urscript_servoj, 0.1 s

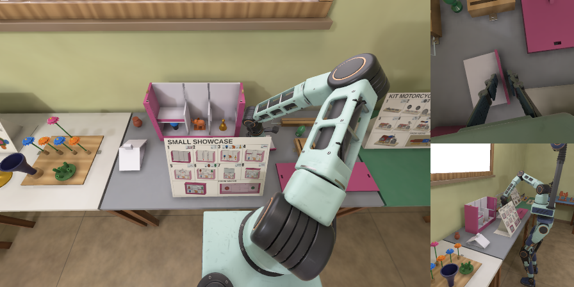R joints 37 70 41 110 83 -58 152, 474 -125 35, 4 -38 -92, -99 -13 1, 28. Torso joints 407. Base. Camera -9 134 811, 56 -1 -83, -1 -100 0
servoj([0.6503, 1.2135, 0.7208, 1.9134, 1.4461, -1.0116, 2.6489])
rq_move(203)
set_torso([0.407])
set_base([0.000, 0.000, 0.0000])

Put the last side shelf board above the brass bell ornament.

rq_move(255)
set_base([0.000, 0.000, -0.0003])
